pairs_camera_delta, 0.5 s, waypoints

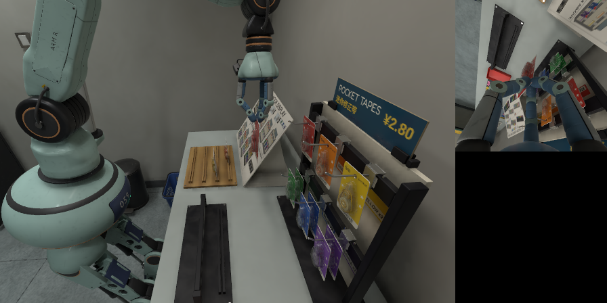R 75 -87 552, 3 94 34, 100 -3 1, 0, tips 0 -9 146, 6 4 145, -5 3 146. Base. Camera 530, -2 -85 -53

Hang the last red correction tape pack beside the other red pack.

position x=+30 y=+1 z=-4 rotation rx=-0.4 ry=+0.1 rz=-0.2 grip=+4 thumb thumb_x=+0 thumb_y=+13 thumb_z=-7 index index_x=-17 index_y=-11 index_z=-12 middle middle_x=+16 middle_y=-10 middle_z=-12 | base forward=+0 left=+0 turn_left=+0.0
